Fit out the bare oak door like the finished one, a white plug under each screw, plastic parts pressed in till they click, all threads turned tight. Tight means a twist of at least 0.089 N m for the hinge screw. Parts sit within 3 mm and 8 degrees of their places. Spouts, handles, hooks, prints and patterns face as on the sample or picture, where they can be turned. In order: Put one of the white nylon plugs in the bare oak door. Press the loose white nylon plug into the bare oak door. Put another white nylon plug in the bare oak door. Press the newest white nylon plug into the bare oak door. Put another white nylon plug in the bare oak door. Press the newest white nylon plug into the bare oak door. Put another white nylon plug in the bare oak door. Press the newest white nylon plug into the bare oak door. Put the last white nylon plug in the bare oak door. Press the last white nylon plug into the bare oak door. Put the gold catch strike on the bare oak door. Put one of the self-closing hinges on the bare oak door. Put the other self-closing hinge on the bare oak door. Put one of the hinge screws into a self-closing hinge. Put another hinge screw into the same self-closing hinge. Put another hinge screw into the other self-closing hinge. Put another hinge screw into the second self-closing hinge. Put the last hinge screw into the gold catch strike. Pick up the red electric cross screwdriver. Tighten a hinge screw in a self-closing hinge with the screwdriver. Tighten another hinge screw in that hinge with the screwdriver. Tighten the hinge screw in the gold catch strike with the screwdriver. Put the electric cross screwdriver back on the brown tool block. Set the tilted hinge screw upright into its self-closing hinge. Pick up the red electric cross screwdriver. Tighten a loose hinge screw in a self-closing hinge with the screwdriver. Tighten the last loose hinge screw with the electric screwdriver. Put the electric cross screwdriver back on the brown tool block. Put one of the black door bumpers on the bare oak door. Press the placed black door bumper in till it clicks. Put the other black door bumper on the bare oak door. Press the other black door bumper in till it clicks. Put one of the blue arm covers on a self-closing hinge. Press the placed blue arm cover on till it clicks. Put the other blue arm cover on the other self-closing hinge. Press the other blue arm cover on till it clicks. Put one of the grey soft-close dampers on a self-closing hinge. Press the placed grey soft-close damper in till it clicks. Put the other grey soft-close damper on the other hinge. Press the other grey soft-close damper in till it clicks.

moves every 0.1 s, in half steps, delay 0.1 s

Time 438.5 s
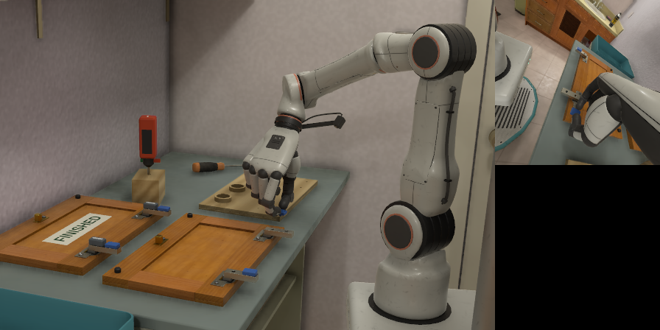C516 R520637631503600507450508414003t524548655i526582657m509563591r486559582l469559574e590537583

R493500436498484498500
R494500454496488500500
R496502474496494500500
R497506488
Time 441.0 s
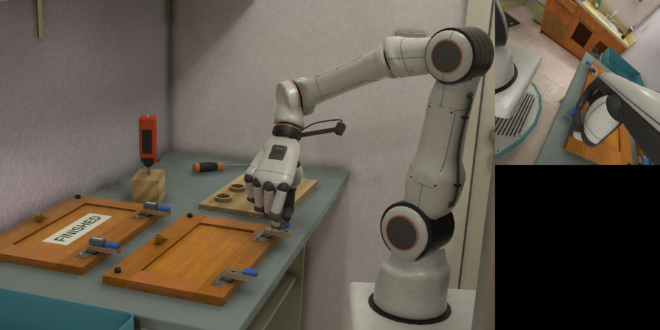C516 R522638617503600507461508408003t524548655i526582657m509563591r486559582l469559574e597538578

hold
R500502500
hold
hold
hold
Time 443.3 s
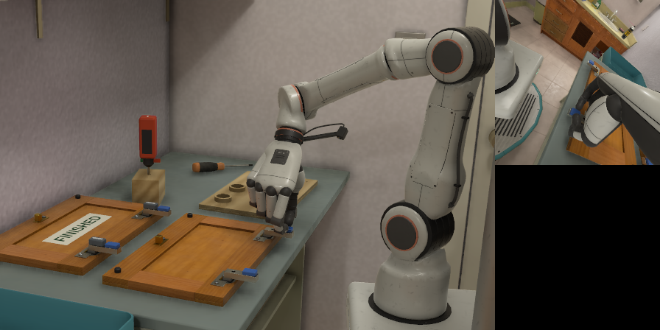C516 R523641616503600507461508408004t524548655i526582657m509563591r486559582l469559574e597538577

Rt500496500i499505500m500499503r500499502l500499502
Ri499506500m500499508r500500505l500500504
Rm500499510r500499505l501498507
Rm500500508l500499505
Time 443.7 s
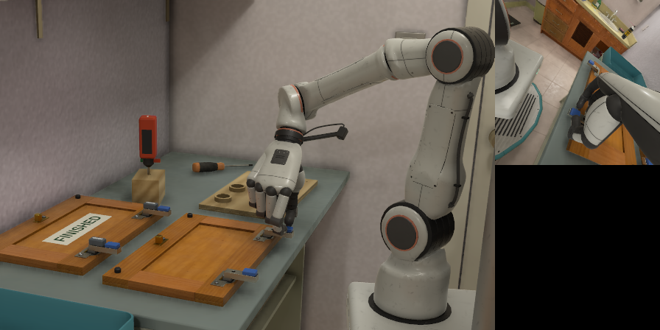C516 R523641616503600507461508408010t524544655i525588657m509562597r486559585l469558577e597538577

Rm500499505r500500503
Rm500500503r500500503l500500502
Rm500500503r500500503l501500502
Rr500500503l501500502
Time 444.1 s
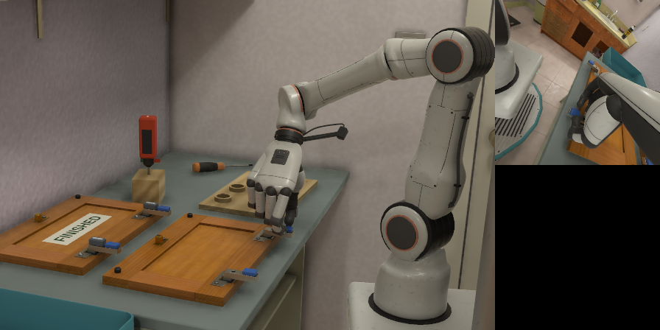C516 R523641616503600507461508408011t524543655i525590657m509561604r486558589l469557581e597538577

Rr500500503l501499502
hold
R500498500r500499502
R500492500l501499501
R500486500498500500500
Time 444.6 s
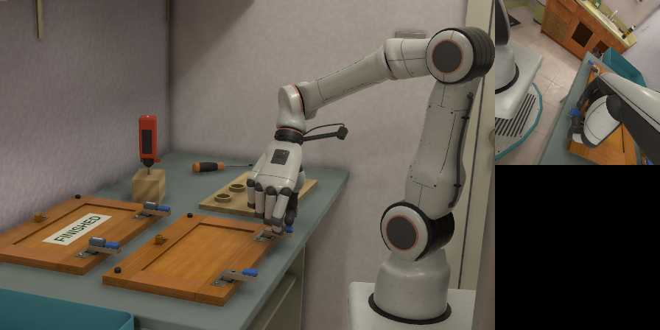C516 R523641616503600507461508408011t524543655i525590657m509561605r486558593l470556584e597538577

R500488496494500503500
R497496490488500505500
R495500484483500508500
R492500483481500508500
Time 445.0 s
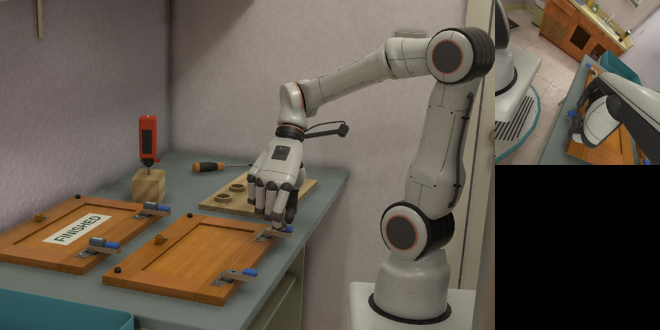C516 R522639615501600503461503408011t524543655i525590657m509561605r486557594l470555585e597538577

R495500486485500507500
R497502490488500505500
R500506496
R500510498
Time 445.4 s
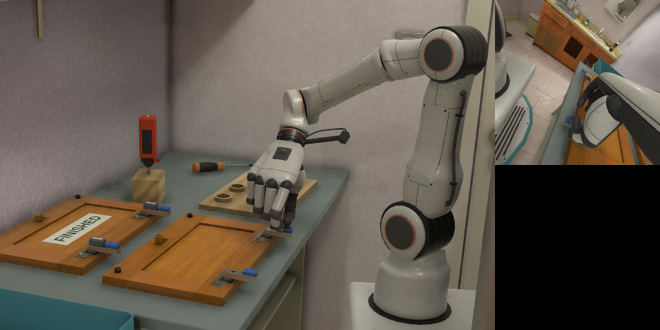C516 R521639611495599491461490408011t524543655i525590657m509561605r486557594l470555585e594537580

R500512500
R500516498
R500520498
R502522498498500500500
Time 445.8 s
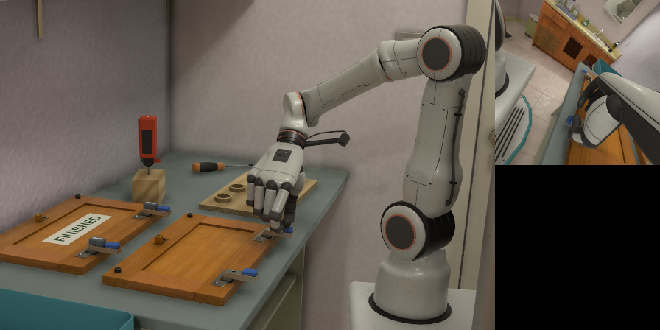C516 R521640612496599491461490408010t524545653i525590657m509561605r486557594l470555585e594537580

R500526496t500499504
R500528496
R499528494t500497506
Rt500497507
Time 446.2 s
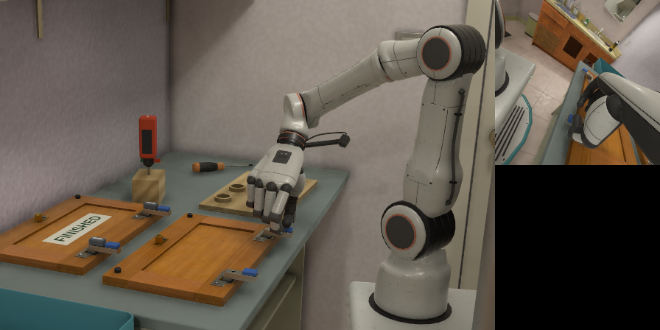C516 R521641612496600492461490408009t524546651i525590657m509561605r486557594l470555585e593537580

Rt500496508
Rt500495508
R499526494t500496507
R499516494t500495506
R501504494
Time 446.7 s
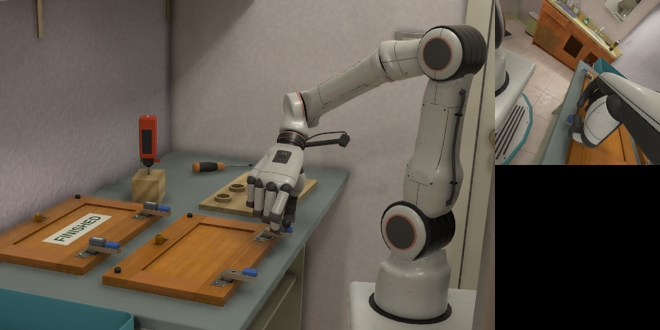C516 R521641612496600492461491408008t524546651i525590657m509561605r486557594l470555585e594537580

R501498494t500494506
R500494498
R500494504498502500500t501496504
R501494514498504500500t501497502
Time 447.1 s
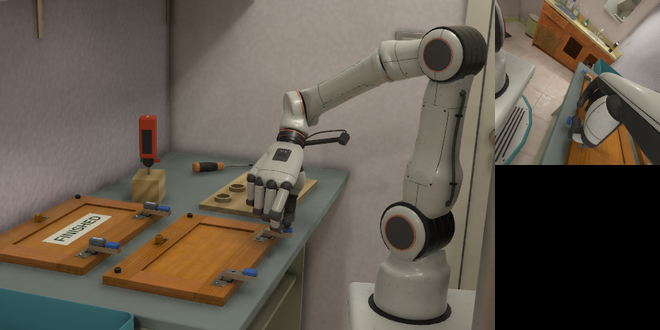C516 R521639611496600491461490408011t524543656i525590657m509561605r486557594l470555585e594537580

R501496534498512498500
R499498556500520498500t500501498
R499500580500528496500t500503497
R498500595502534496500
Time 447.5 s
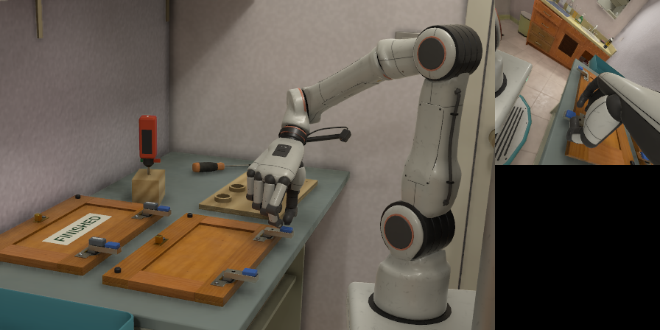C516 R521638618496599490453489412014t525540658i525590657m509561605r486557594l470555585e592537582

R497500603502538496500t500502498
R499500604504538496500
R499500606504538496500
R499498602506536496500
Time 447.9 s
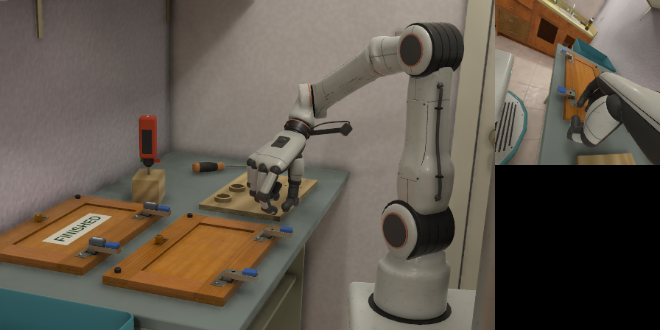C516 R520638640497599491431491428011t525543655i525590657m509561605r486557594l470555585e586537591

R499498604506538496500
R497498605506538496500
R499500604506538496500
R497498605506538497500
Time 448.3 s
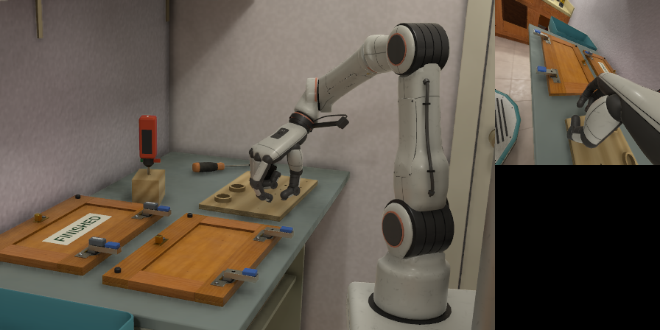C516 R520638662498600492414494450011t525544655i525590657m509561605r486557594l470555585e582538600

R499498604506538497500
R497498605506538497500
R497498603508538497500
R497498603508538497500
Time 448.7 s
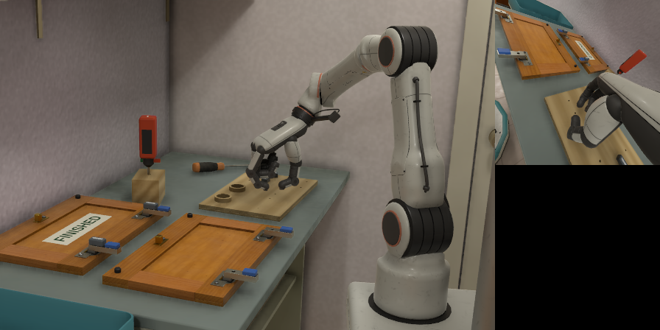C516 R519638682499600493404497472011t525544655i525590657m509561605r486557594l470555585e580540611

R499498602508538497500
R497498603506536499500
R497496603506538499500
R497496603508538497500
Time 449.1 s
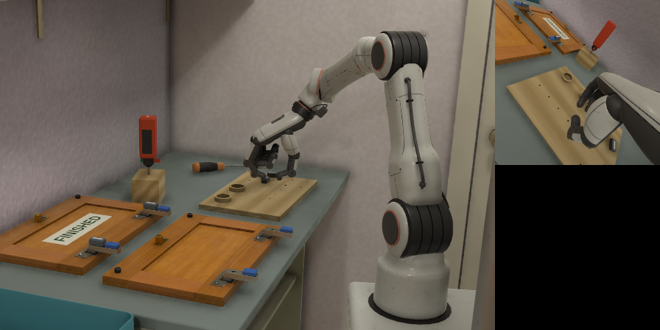C516 R519638708500600495400500503011t525544655i525590657m509561605r486557594l470555585e578544621

R496496597508536497500
R496498589508532499500
R498504566508524499500
R498510542506516499500
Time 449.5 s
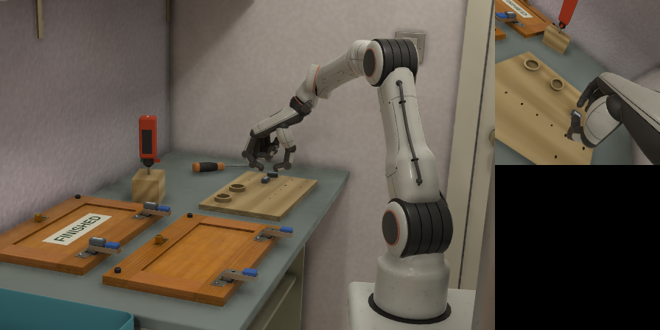C516 R518638727501600496404502527011t525544655i525590657m509561605r486557594l470555585e576549630

R498518520
R499520506504504500500
R498514498
hold
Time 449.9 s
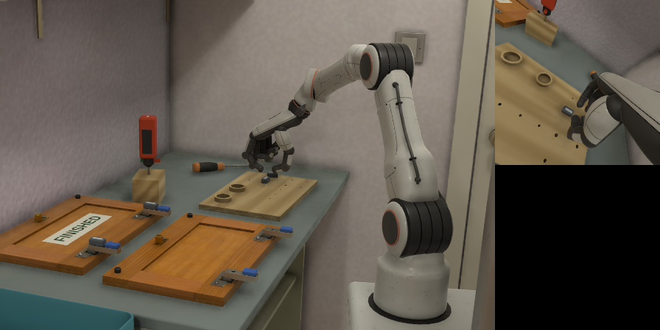C516 R518641735502600498407502536011t525544655i525590657m509561605r486557594l470555585e576551633

hold
hold
hold
hold
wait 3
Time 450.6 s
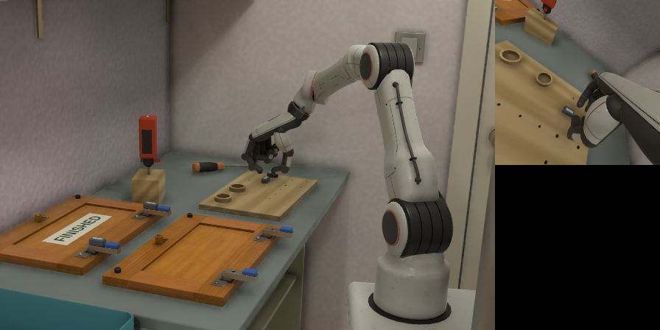C516 R518643735502600499407502537011t525544655i525590657m509561605r486557594l470555585e575551633

hold
hold
R500498496
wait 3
R499500494
R499504488
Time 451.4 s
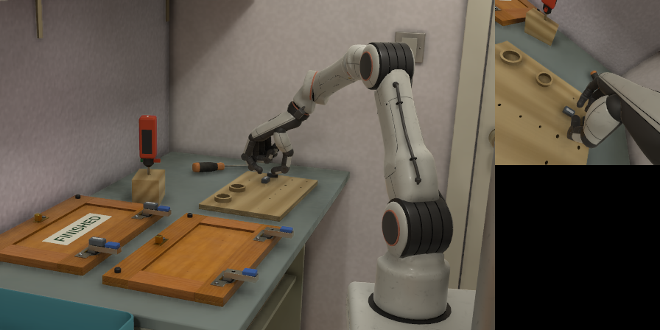C516 R518643735502600499407502537011t525544655i525590657m509561605r486557594l470555585e575550633

R497510484
R496514482
R497516486
R497512494
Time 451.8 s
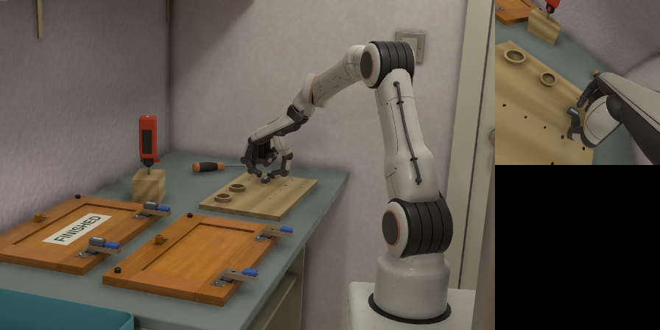C516 R517645732502600499407502537011t525544655i525590657m509561605r486557594l470555585e575549631

R500508496
hold
hold
R500496498
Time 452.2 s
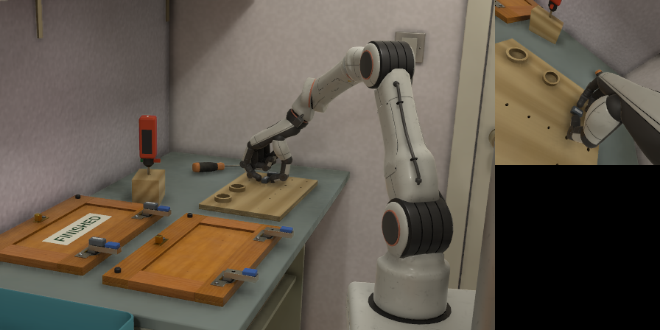C516 R517647732502600499407502537011t525544655i525590657m509561605r486557594l470555585e575550631

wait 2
Rt499504500i500495500
hold
Rt500504500i501495500
Rt500503500i501494500
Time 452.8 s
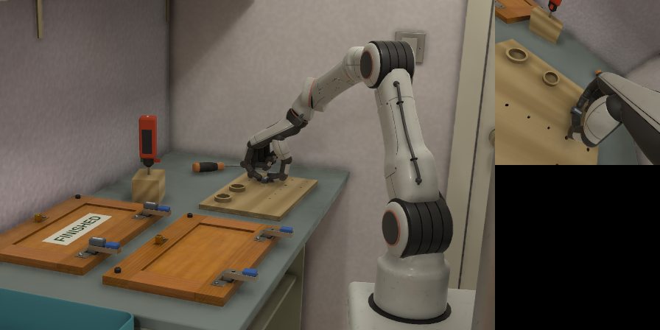C516 R517647732502600499407502537006t524546655i525586657m509561605r486557594l470555585e575549631

hold
Rt500499499i500499499
Rt500502498i500497497m500501497r500500498l500501498
Rt501504497i501495496m500499495r500500496l501500496
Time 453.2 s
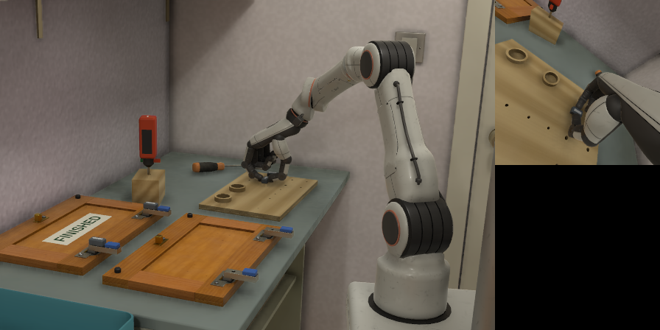C516 R517647732502600499407502537004t524548655i526583658m509561605r486557594l470555585e575549631

Rt501505498m500500495r500500496l501501496
Rt501506498i501494498m500500495r500500496l501501496
Rm500500495r500500496l501501496
Rm500500496r500501496
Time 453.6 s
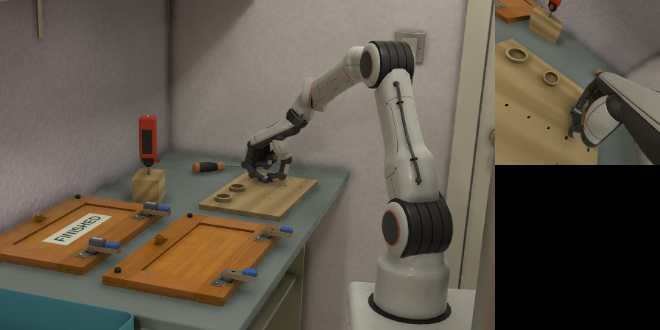C516 R517647732502600499407502537003t524548654i526583656m509561600r486557590l470556581e575550631

Rm500500496r500501496l500501497
Rm500500496r500501496l500501497
R500496498m500500496r500501496l500501497
R500492500m500501496r499501496l500501497
